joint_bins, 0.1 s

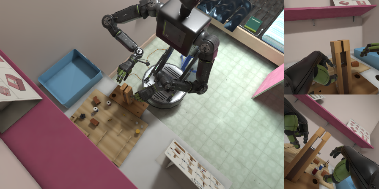R joints 68 42 -106 127 -30 -83 103, 495 -91 159, 76 10 -65, 64 8 76, 66, tips 15 6 125, 24 87 126, 6 88 126, -10 40 66, -21 39 60. L joints 18 22 -30 120 7 -50 55, 520 48 157, 45 -55 -70, -87 -9 -48, 15, tips 15 -26 124, 15 -68 126, 7 -43 74, -10 -40 66, -21 -39 59. Torso joints 404. Base. Camera 803 361 1261, -27 -24 -93, -67 74 1

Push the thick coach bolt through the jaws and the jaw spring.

128 128 128 128 128 128 128 176 128 128 128 128 128 128 128 128 128 128 128 128 128 128 128 120 126 129 125 115 148 126 38 128 128 128 128 128 128 128 128 128 128 128 128 128 128 128 128 128 128 128
